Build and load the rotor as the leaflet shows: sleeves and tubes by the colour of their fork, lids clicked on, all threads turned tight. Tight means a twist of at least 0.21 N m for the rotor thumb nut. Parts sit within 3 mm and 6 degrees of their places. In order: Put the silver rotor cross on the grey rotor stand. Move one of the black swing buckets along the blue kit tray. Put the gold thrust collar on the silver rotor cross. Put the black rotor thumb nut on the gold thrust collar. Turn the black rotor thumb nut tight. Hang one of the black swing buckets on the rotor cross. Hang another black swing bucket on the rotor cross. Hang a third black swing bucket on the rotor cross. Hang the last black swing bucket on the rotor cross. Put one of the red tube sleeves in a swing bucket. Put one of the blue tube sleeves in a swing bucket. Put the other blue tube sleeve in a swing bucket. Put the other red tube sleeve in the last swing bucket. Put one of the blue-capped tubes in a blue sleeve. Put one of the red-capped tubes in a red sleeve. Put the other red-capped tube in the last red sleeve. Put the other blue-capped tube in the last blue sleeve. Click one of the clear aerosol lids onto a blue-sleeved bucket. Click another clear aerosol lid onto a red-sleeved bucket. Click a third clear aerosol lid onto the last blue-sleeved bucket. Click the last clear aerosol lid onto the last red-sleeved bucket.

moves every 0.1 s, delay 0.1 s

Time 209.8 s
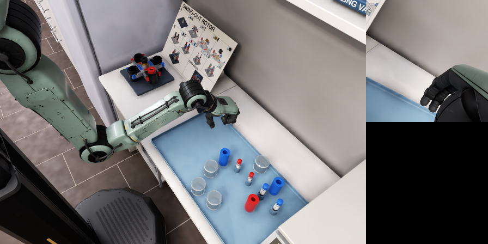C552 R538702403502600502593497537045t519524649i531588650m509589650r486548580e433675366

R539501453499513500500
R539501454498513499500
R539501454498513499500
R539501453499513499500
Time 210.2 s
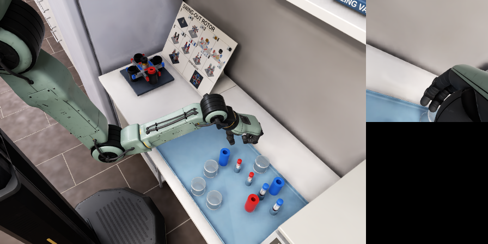C552 R555702383502600501598498518045t519524649i531588650m509589650r486548580e444672364

R539501453499513500500
R539501454499513500500
R537500456499513499500
R534500460499511499500
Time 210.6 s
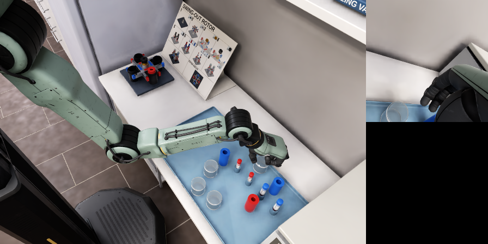C552 R572703362501600500600499498045t519524649i531588650m509589650r486548580e458667360

R527500467499509499500
R520500476499507499500
R511500488
hold
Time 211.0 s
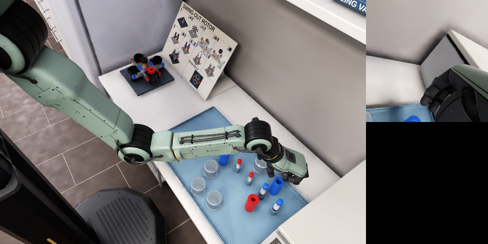C552 R581703352501600500599499488045t519524649i531588650m509589650r486548580e466663357

hold
hold
R500500500
R500502500t500499500i500501500m500501500
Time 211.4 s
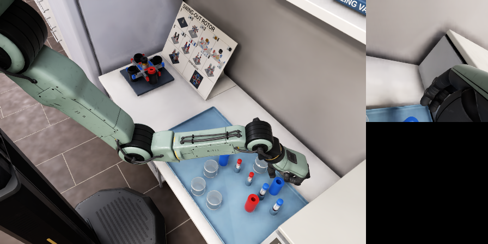C552 R581703352502600499599498488045t519524649i531588650m509589650r486548580e466663358

R500514500
R499526501
R499528501
R500524501
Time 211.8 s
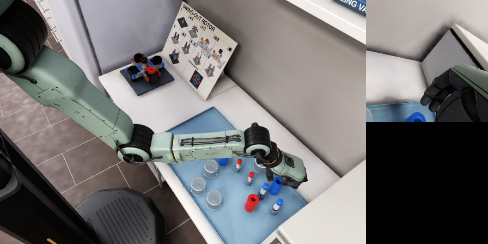C552 R581712352501600499599498488047t519523649i531589650m509589650r486548580e464664358

R500514500
hold
hold
Rt500503500i500497500m500498500
Rt500506500i500494500m500494500
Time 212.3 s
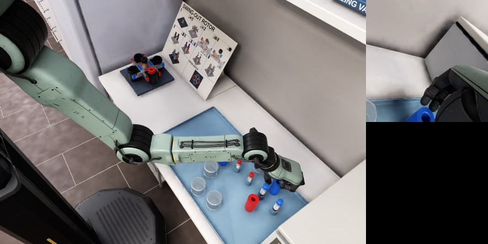C552 R581716352502600499599498488047t519523649i531589650m509589650r486548580e464664358

Rt500506500i500494500
Rt500505500i500494500m500494500
Rt500505500i500494500m500494500
Rt500505500i500494500m500494500
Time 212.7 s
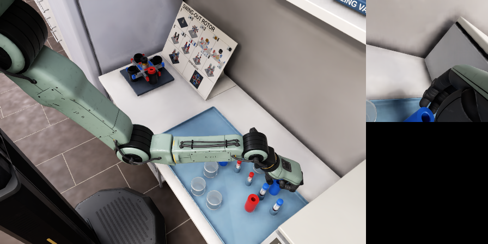C552 R581716352502600499599498488033t519530649i531582650m509582650r486548580e464664358

Rt500500499i500499500m500498500
Rt501506499i499497499m499498499r500500499
Rt501512497i499495498m499496498r500500497
Rt501516497i499493498m500495498r500500496
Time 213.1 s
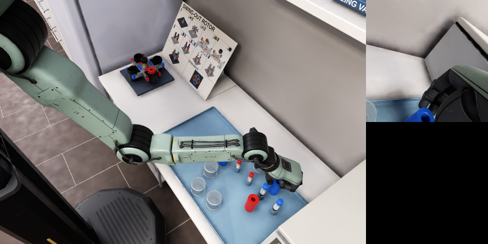C552 R581716352502600499599498488031t519529649i531580651m508580650r486548579e464664358

R499497500t501514497m500495498r500500496
R498483502t501514497i499492498m500494498r500500497
R496468507501499500500r500500497
R488463520501495500500r500501497
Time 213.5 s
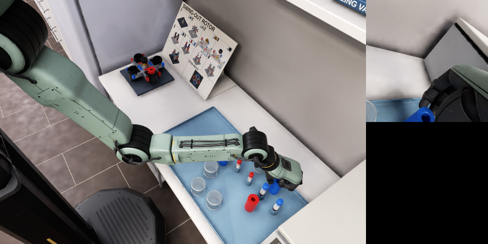C552 R581711352502600500599498488029t519531649i531580650m508579650r487548574e463664358

R478466534500492500500
R471475544499490500500r500501497
R467485549500489501500
R466492550500488501500r500501497
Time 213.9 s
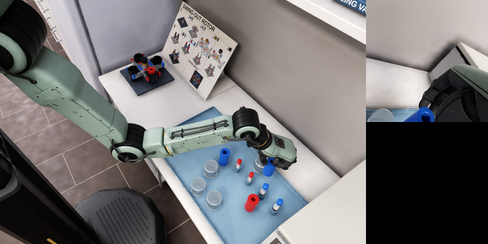C552 R572698365503600500600497499029t519531649i531580650m508579650r486549571e458667361

R466496550500487501500
R466498551501488501500
R466498552501488501500r500501499
R465498552501487501500
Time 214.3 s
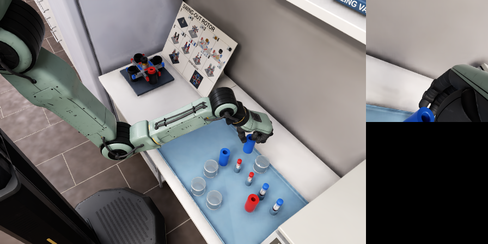C552 R555696390503600500598497519029t519531649i531580650m508579650r486550568e445672367

R465499551501487501500
R466498551500488501500
R466498551500488501500
R466498551501488501500
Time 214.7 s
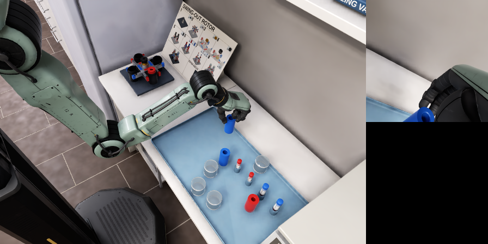C552 R540695412502600500593498537029t519531649i531580650m508579650r486551567e438674370

R466498551501488500500
R466498551501488500500
R466498551501488501500
R466498551501488501500
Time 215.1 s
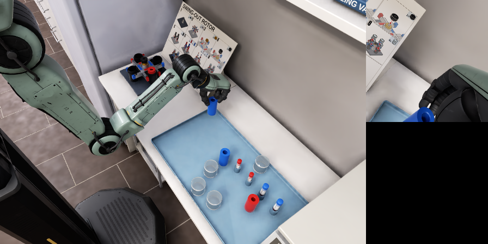C552 R524694435502600500585498553029t519531649i531580650m508579650r486551567e434674374

R466498551501487501500
R466498551500487501500
R466498551500488500500
R466498551501488500500
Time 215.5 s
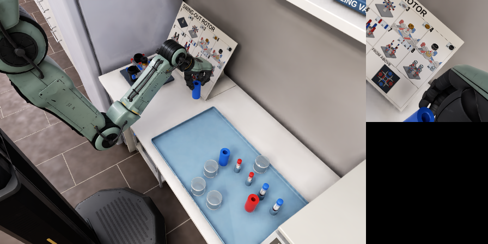C552 R509693457502600500573499568029t519531649i531580650m508579650r486551567e433673380

R466498551501488501500
R466497551501488501500
R466497551501488501500
R466498551501488501500
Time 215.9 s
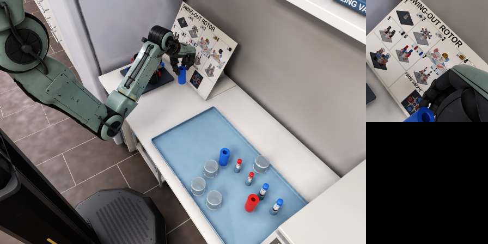C552 R493692480501600501560499580029t519531649i531580650m508579650r486551567e434671390

R466498551501488500500
R467497550501488500500
R467497550501488501500
R468498548501489500500t500513497
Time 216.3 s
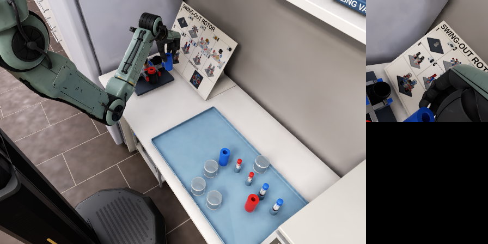C552 R478691502501600501544499590029t519531649i531580650m508579650r486551567e434666402

R471498543501490500500
R479502532501492501500
R487505520501495501500
R494505508501498500500
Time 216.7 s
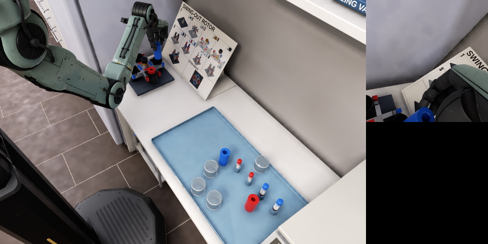C552 R467692518500600501532499595029t519531649i531580650m508579650r486551567e434662412

R499501502
hold
R501499500501500500500
hold
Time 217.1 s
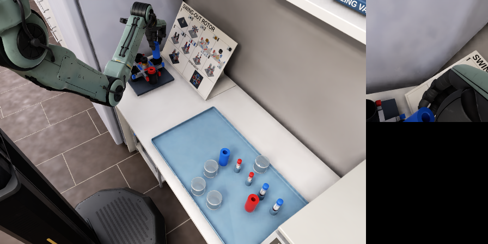C552 R466692520501600501531499595029t519531649i531579650m508579650r486551567e433662412

R500500500
R500502500501500499500
R500504500502500499500
R500509500
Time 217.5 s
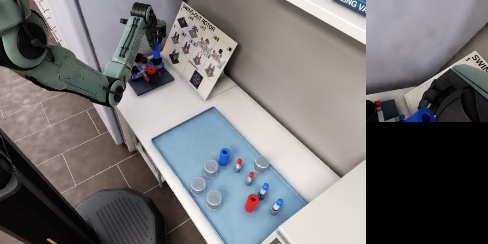C552 R466693520501600503530497595029t519531649i531579650m508579650r486551567e433662410

R500515499
R500521499
R500524500
R500523500
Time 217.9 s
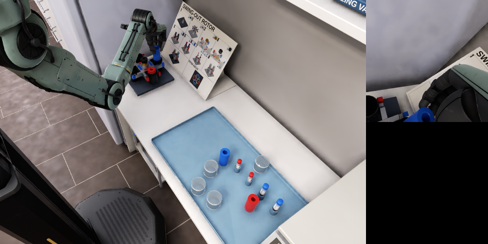C552 R466699520501600503530496595029t519531649i531579650m508579650r486551567e432663409

R500521499
R500518499
R500513499
R500507500
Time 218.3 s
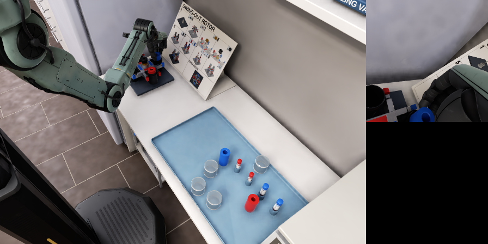C552 R466710520501600503530496595029t519531649i531579650m508579650r486551567e432664407

hold
hold
Rt500510498i499494499m500496499
Rt500503499i500498499m500498499
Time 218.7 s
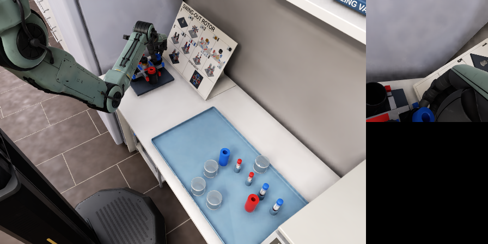C552 R466710520502600504531496595029t519531649i531580650m508579650r486551567e432664407

Rt500499500i500501500m500501500
hold
Ri500501500m500501500
Rt500499500i500501500m500502500
Rt500497500i500503500m500504500
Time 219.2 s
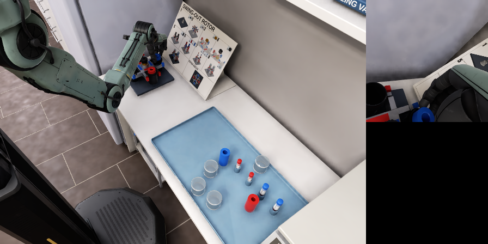C552 R466710520502600504531496595032t519529649i531581650m508580650r486551567e432664407

R500500500t500493500i500507500m500508501r500499503
Rt501495500m500509501r500498507
Rm500505500r500497508
Rm500501500r500499507
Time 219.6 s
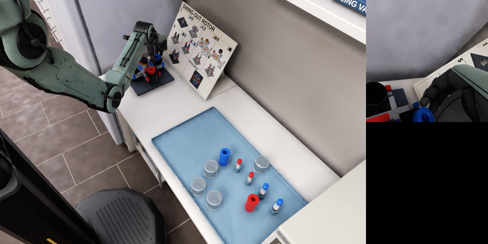C552 R466711520501600504530496595045t519524649i531588650m508589650r486549573e432664407

Rm500499500r500500505
Rm500499500r500500503
hold
Rr500500501
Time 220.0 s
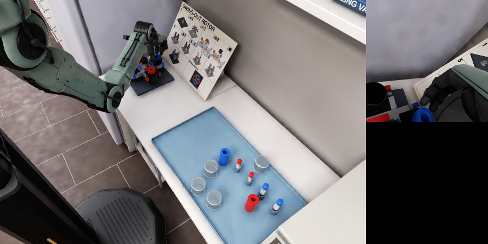C552 R466711520501600504530496595046t520523649i531588650m508589650r487548579e432664407

R500499500
R500497500
R500489500
R501481497
R508479485500503499500
